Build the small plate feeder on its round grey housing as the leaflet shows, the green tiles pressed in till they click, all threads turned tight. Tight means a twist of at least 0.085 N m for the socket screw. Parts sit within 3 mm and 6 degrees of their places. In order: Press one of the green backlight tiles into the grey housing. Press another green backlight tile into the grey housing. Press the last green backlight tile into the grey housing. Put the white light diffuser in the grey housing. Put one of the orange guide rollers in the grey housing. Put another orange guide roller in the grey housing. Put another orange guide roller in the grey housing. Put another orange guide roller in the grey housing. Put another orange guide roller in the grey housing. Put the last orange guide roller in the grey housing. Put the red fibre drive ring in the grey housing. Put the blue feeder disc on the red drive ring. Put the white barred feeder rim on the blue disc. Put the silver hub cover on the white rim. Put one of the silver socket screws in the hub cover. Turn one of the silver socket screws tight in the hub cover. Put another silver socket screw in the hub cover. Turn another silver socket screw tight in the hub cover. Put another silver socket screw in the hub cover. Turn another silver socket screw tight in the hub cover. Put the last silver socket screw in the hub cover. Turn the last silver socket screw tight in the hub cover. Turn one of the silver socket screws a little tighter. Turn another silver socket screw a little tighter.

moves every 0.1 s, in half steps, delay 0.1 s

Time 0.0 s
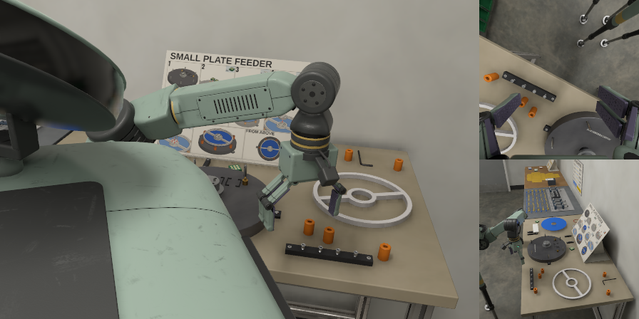C527 R533616421500600500405500468120e450585440

hold
R500494500
R500482500e500482500
R500466500e500464500
R500454498e500454500
R500446500e502452499
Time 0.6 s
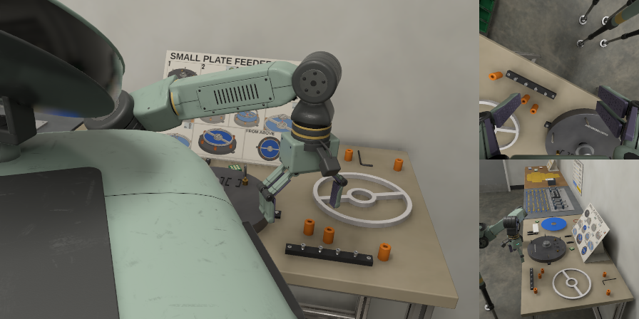C527 R533610421500600500405500468120e450579440

R500450500e502454499
R500458500e500458500
R500460500e500458500
R500462500e500460502
R500476500e497468503
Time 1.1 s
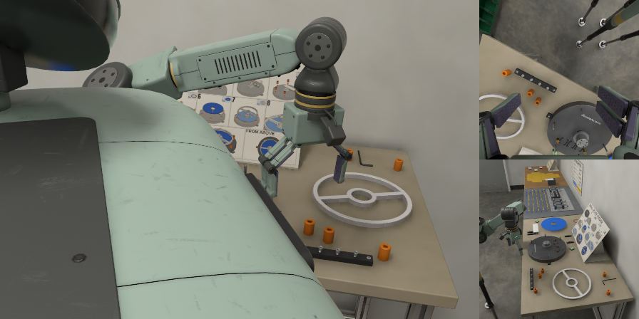C527 R533598421500600500405500468120e450569440

hold
hold
hold
hold
hold
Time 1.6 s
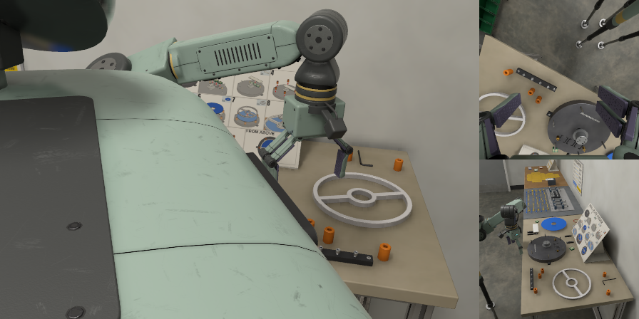C527 R533596421500600500405500468120e450565440

B501501498
B507505491
B517512480
B528519468
B536524458
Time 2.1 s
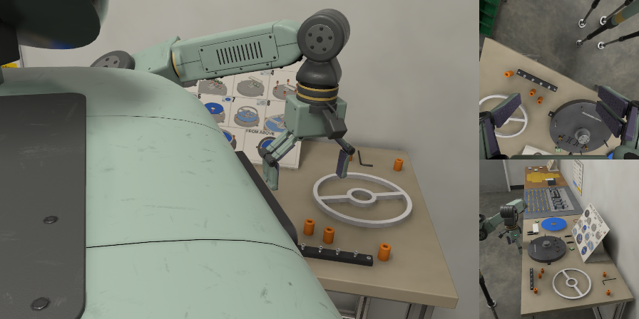C527 R533596421500600500404500472120e451565443

B543528450
B549531443
B552533439
B554534438
B554535437
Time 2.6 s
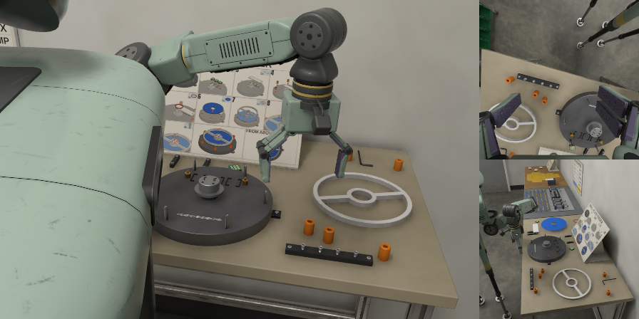C527 R532596425500600500400500492120e455565461

B552533440
B545529447
B540526453
B531521462
B523515473
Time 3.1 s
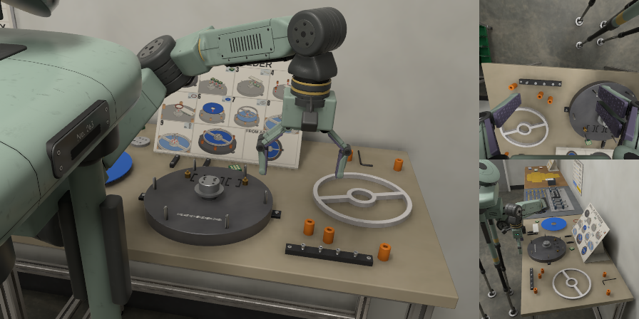C527 R532596428500600500401500514120e466565482

B512509485
hold
hold
hold
hold
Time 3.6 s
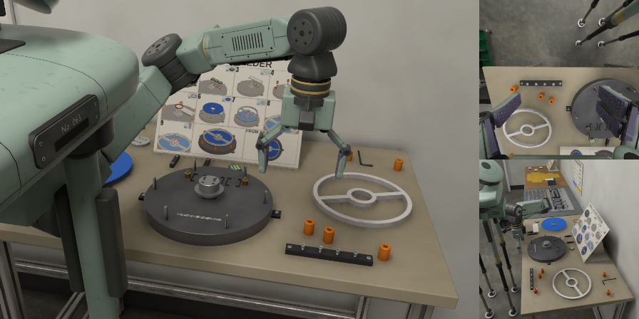C527 R532596428500600500401500516120e468565484

hold
hold
hold
R496500518500498500497
R488500540500494500487
R479500571500490500500
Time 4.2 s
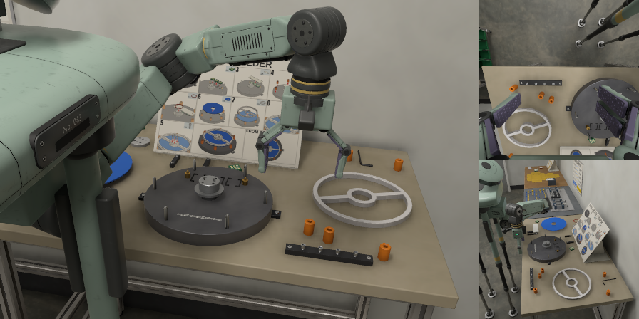C527 R532596429500600500401500516119e467565485

R471500598500486500483
R466502617500482500500
R465506623500482500483
R465514623500482502500
R466520619501482502484
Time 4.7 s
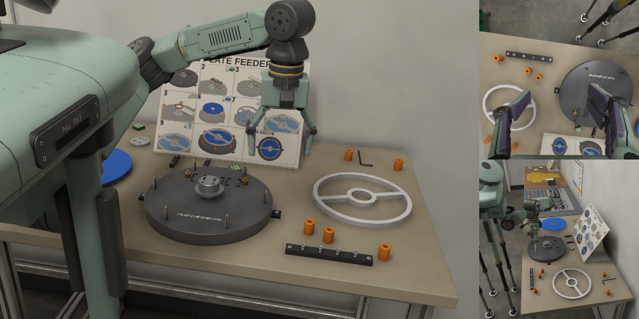C527 R523597456501600499400501502093e449570495

R466530619502482500500e420504518
R467538615502484500484e423500513
R467544613502484500500
R469554612500484500485
R468560608500484500500e447516508
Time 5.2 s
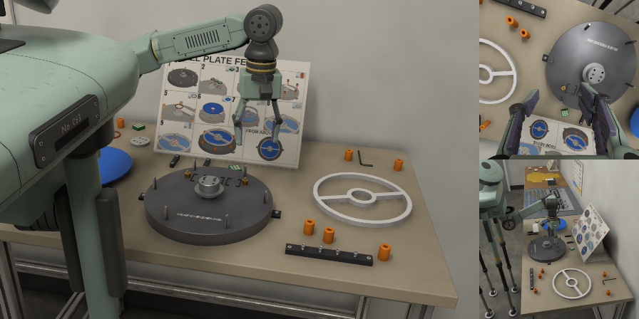C527 R513607491500600499401500485065e427578502

R469560606502484500487e450506503
R470562602502486500500e462518505
R473566596502486500490e471534510
R480564577502488500500
R486554552502492499500
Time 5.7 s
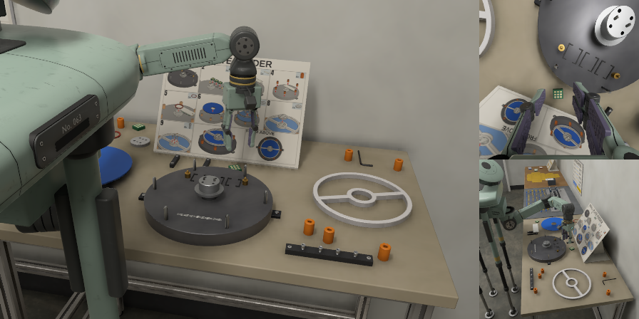C527 R504623516500600499404499472046e418582503

R494540527
R498524508
hold
R500502500
hold
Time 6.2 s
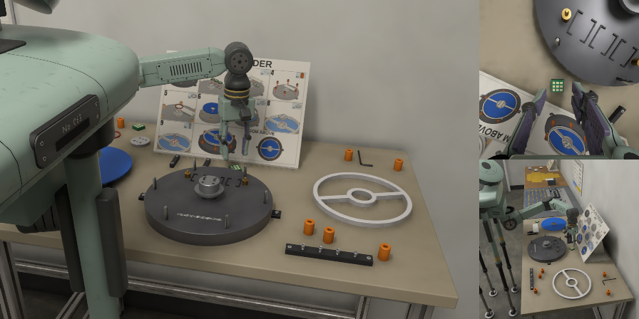C527 R502632524500600500405500469045e415587505

hold
R502508500
R504518501
R504530501500500502500
R504536501
R504536501500502500500
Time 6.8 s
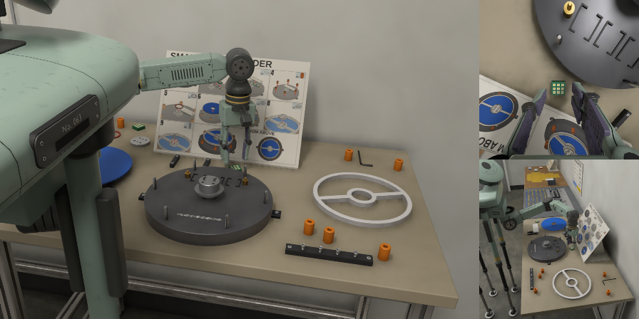C527 R503637524499600500405499469045e416589505

R502528500
R500518500
R500512500500500500474
hold
hold
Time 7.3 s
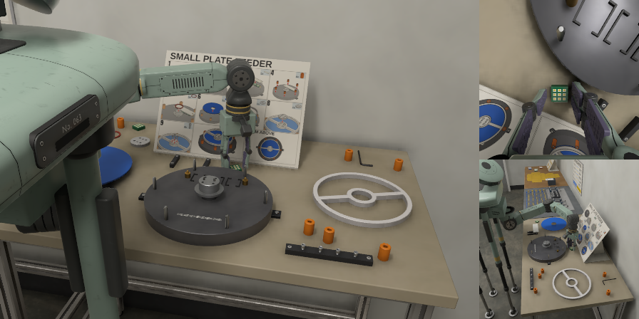C527 R503643524499600500405499469042e416592506

hold
hold
hold
hold
R500490500
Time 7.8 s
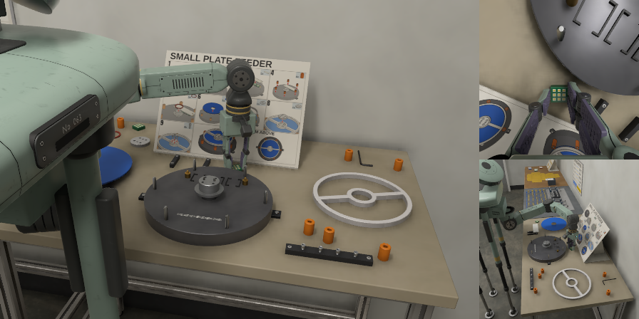C527 R503643524499600500405499469029e416592506

R500476500
R500450500
R499430496500496500500
R499424485500484500500
R499434471500468500500
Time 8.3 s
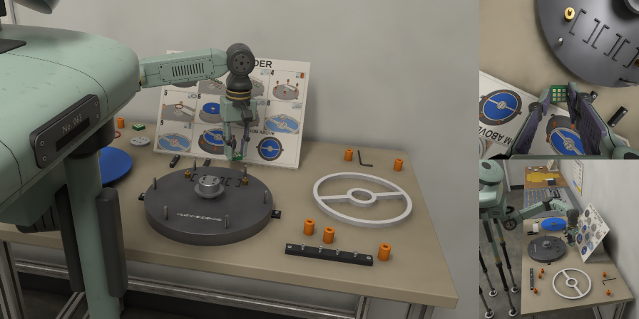C527 R503631523500600500406500467029e416587505

R499458452500450500500
R496482437500434500500
R496496431498426500500
R496500429498424500500
R498502432498426500500
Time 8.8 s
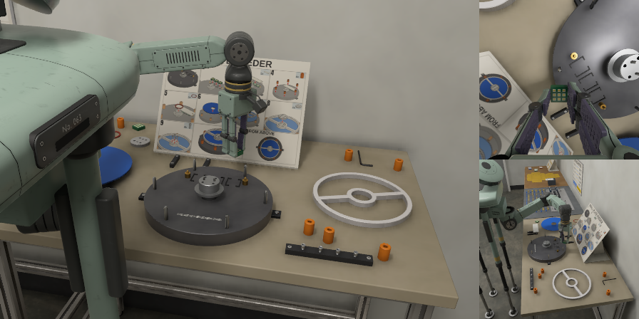C527 R503623508500600500437500422029e414578502

R496506437498430500500e496484493
R497514450498444500500e499510504
R498522467498464500500e501516506
R500522482500480502500e501510504
R501516494
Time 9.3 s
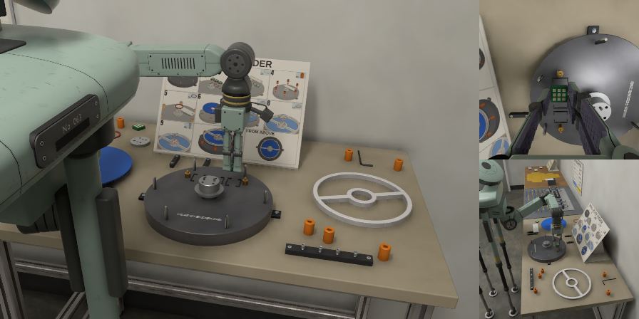C527 R502627495500600500483500401029e413576501

R500510500
hold
hold
hold
R505516497
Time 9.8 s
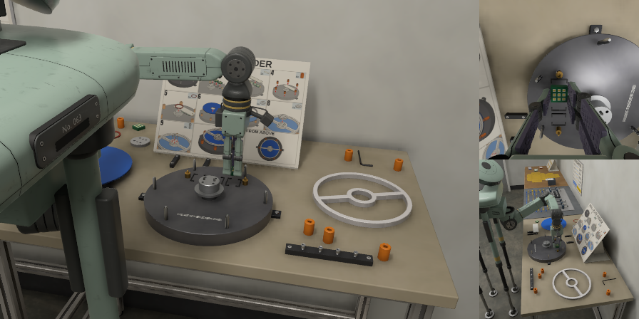C527 R502629495499600500484500401029e413576501

R509530496500502498500
R504526499
R498516501
R493512503
R494514501
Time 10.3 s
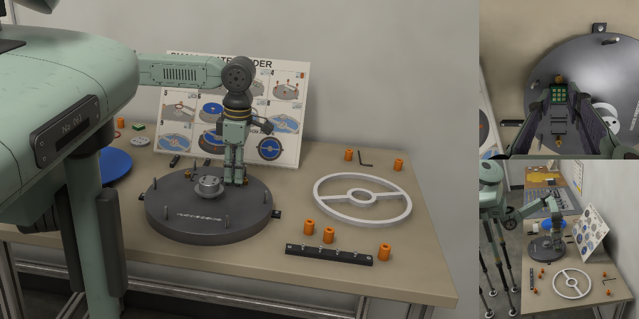C527 R503634494500600500483500401029e413579502

R498516500
R502520500
hold
R502518500498500501500
R500506500
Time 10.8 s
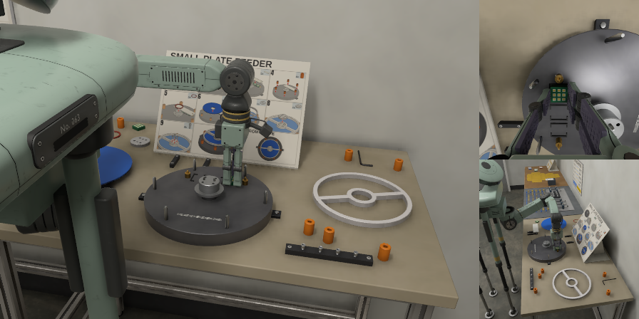C527 R503635495500600500483500401029e413580502

R500494498
R500490498
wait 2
R502494499
R502496499500500500513
hold
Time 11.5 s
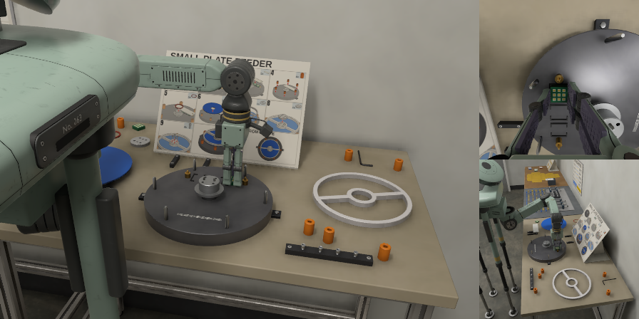C527 R503635495500600500483500401029e413579502

R500498500
hold
R498500501
R500490500
R497480505
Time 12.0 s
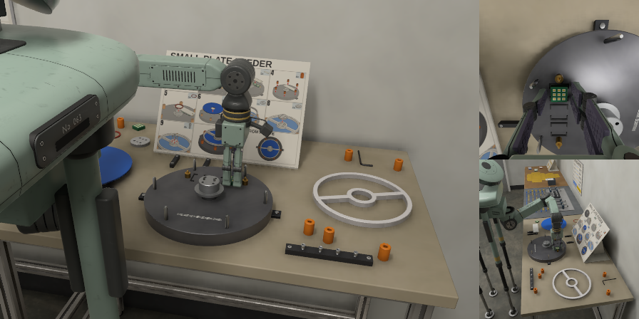C527 R503635495500600500483500401042e413579502

R486470525500504500500
R470464548500508500500
R451466569500510500500
R433474583500514500500
R415484583500516500500
